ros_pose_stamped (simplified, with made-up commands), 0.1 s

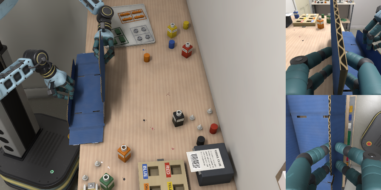R 317 -33 872, 37 15 -92, -85 -34 -40, 0, tips 19 -3 131, 19 9 127, -19 10 129, -19 -3 131. L 397 141 933, 32 -91 -28, -94 -33 0, 0, tips 19 5 130, 19 -7 130, -19 -6 131, -19 6 131. Base. Camera 869 -771 1903, -20 61 -77, 95 31 0
right_pose: {position: {x: 0.3167, y: -0.0334, z: 0.8722}, orientation: {x: -0.810, y: 0.550, z: -0.113, w: 0.170}}
right_gripper: {position: 0.0000}
right_thumb: {thumb_x: 0.0186, thumb_y: -0.0030, thumb_z: 0.1310}
right_index: {index_x: 0.0186, index_y: 0.0094, index_z: 0.1273}
right_middle: {middle_x: -0.0186, middle_y: 0.0100, middle_z: 0.1292}
right_ring: {ring_x: -0.0186, ring_y: -0.0027, ring_z: 0.1310}
left_pose: {position: {x: 0.3966, y: 0.1414, z: 0.9326}, orientation: {x: 0.652, y: -0.464, z: 0.490, w: 0.346}}
left_gripper: {position: 0.0000}
left_thumb: {thumb_x: 0.0188, thumb_y: 0.0053, thumb_z: 0.1300}
left_index: {index_x: 0.0186, index_y: -0.0071, index_z: 0.1298}
left_middle: {middle_x: -0.0186, middle_y: -0.0064, middle_z: 0.1309}
left_ring: {ring_x: -0.0186, ring_y: 0.0060, ring_z: 0.1306}
base: {forward: 0.0000, left: 0.0000, turn_left: 0.000}

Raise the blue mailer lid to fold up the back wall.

right_pose: {position: {x: 0.3175, y: -0.0328, z: 0.8724}, orientation: {x: -0.808, y: 0.551, z: -0.116, w: 0.172}}
right_gripper: {position: 0.0005}
right_thumb: {thumb_x: 0.0186, thumb_y: 0.0153, thumb_z: 0.1202}
right_index: {index_x: 0.0186, index_y: -0.0165, index_z: 0.1104}
right_middle: {middle_x: -0.0186, middle_y: -0.0214, middle_z: 0.1088}
right_ring: {ring_x: -0.0186, ring_y: 0.0290, ring_z: 0.1074}
left_pose: {position: {x: 0.3880, y: 0.1376, z: 0.9298}, orientation: {x: 0.638, y: -0.484, z: 0.494, w: 0.339}}
left_thumb: {thumb_x: 0.0187, thumb_y: -0.0158, thumb_z: 0.1174}
left_index: {index_x: 0.0186, index_y: 0.0244, index_z: 0.1080}
left_middle: {middle_x: -0.0186, middle_y: 0.0271, middle_z: 0.1067}
left_ring: {ring_x: -0.0186, ring_y: -0.0264, ring_z: 0.1070}
base: {forward: -0.0002, left: -0.0002, turn_left: 0.000}
